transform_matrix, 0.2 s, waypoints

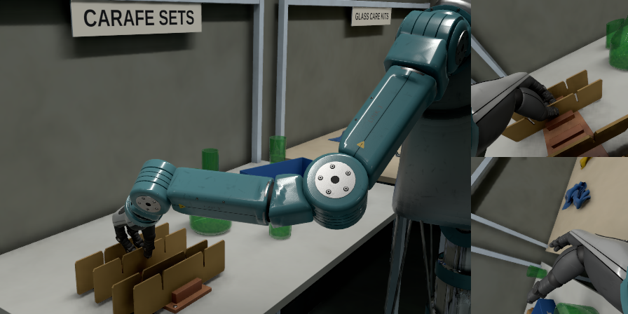R 411 -421 169, 86 51 7, 49 -79 -36, 96, tips 15 -12 123, 21 106 124, 4 106 125. L 469 495 67, 7 -34 -94, -100 -3 -7, 3, tips 15 -38 125, 21 -56 126, 4 -55 126. Base. Camera -238 1151 506, 58 -77 -26, -80 -60 1
right matrix: 0.126 0.495 0.860 0.411 -0.347 -0.790 0.506 -0.421 0.929 -0.362 0.072 0.169; gripper: 0.096; thumb: 0.015 -0.012 0.123; index: 0.021 0.106 0.124; middle: 0.004 0.106 0.125
left matrix: 0.002 -0.997 0.075 0.469 -0.939 -0.027 -0.343 0.495 0.344 -0.070 -0.936 0.067; gripper: 0.003; thumb: 0.015 -0.038 0.125; index: 0.021 -0.056 0.126; middle: 0.004 -0.055 0.126
base: 0.000 0.000 0.000

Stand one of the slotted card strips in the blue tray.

right matrix: 0.126 0.495 0.860 0.411 -0.348 -0.790 0.506 -0.420 0.929 -0.363 0.073 0.170
left matrix: 0.009 -0.997 0.071 0.469 -0.938 -0.033 -0.344 0.495 0.346 -0.064 -0.936 0.073; gripper: 0.000; thumb: 0.015 -0.042 0.125; index: 0.021 -0.050 0.126; middle: 0.004 -0.051 0.126
base: 0.000 0.001 0.000
